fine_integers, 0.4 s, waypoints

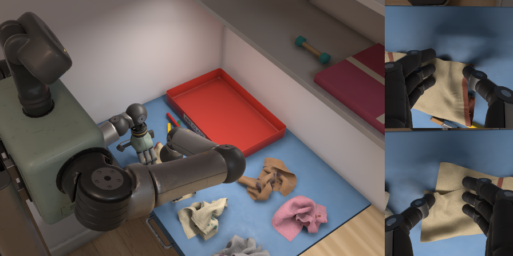R 399 35 24, 0 10 -99, -1 99 10, 38, tips 0 -29 145, 23 27 147, 0 27 147, -23 27 147. L 403 215 22, -2 -10 -99, 10 99 -11, 38, tips 0 29 145, 23 -27 147, 0 -27 147, -23 -27 147. Base. Camera -92 -763 1349, 41 55 -73, 81 -59 1
39938,3529,2353,197,-31343,-1643,3815,0,-2915,14491,2303,2716,14685,0,2670,14681,-2303,2681,14685,40284,21472,2231,-1562,-31191,1644,3844,0,2917,14507,2303,-2660,14681,0,-2698,14690,-2303,-2682,14675,0,0,0

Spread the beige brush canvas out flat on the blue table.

39990,3569,2050,203,-31332,-1615,3814,0,-2929,14486,2303,2737,14678,0,2652,14683,-2303,2662,14684,40247,21458,1972,-1563,-31192,1647,3860,0,2991,14498,2303,-2670,14675,0,-2747,14694,-2303,-2669,14667,-1,2,-4
